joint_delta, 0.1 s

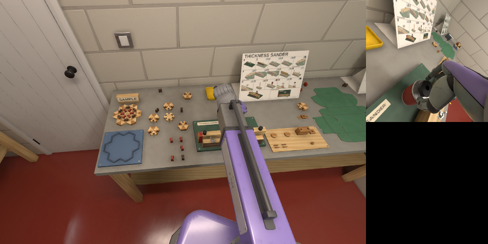R joints -22 87 98 -36 -80 79, 664 132 127, -1 0 -100, 59 -81 0, 25, tips 15 16 122, 16 78 123, 7 34 74, -8 29 69, -18 31 60. Torso joints 696. Base. Camera 26 197 828, 57 20 -80, 33 -94 0

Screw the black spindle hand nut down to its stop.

R534497455580680220499t499501500i499500500m499502511r499502507l500501508 B500500500
